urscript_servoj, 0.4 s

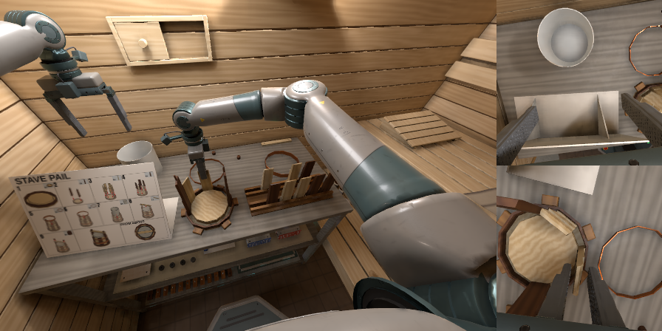R joints 94 7 -102 81 -85 79 -17, 632 51 999, 0 0 -100, 100 1 0, 26. L joints 105 38 -91 68 98 -102 31, 723 335 1198, 0 0 -100, 0 -100 0, 128. Torso joints 780. Base. Camera 137 -18 1508, 69 -17 -71, -24 -97 0
servoj([1.6410, 0.1221, -1.7748, 1.4181, -1.4782, 1.3830, -0.2988]) # right
rq_move(204) # right
servoj([1.8296, 0.6546, -1.5867, 1.1823, 1.7066, -1.7771, 0.5406]) # left
rq_move(0) # left
set_torso([0.780])
set_base([0.000, 0.000, 0.0000])

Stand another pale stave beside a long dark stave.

servoj([1.6790, 0.1277, -1.7505, 1.4224, -1.4464, 1.4174, -0.3034]) # right
servoj([1.8298, 0.6553, -1.5866, 1.1835, 1.7067, -1.7770, 0.5413]) # left
